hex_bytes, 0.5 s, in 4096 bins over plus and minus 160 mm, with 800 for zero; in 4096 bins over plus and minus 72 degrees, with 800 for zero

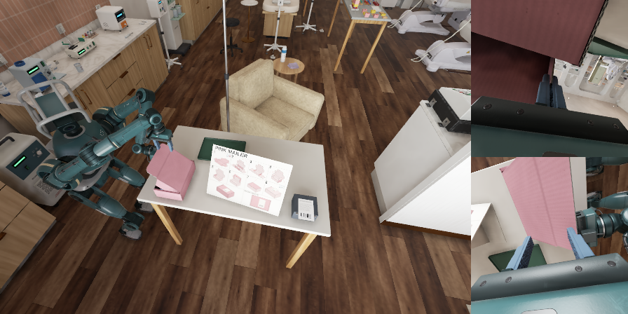R -376 829 763, 0 100 -2, -98 0 20, 63. L -371 960 825, 98 16 -13, 12 8 99, 2. Base. Camera 1929, 0 76 64, 100 0 0

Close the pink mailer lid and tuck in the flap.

83A80693F8007FF7F16DC800800800800800800FFE800800800
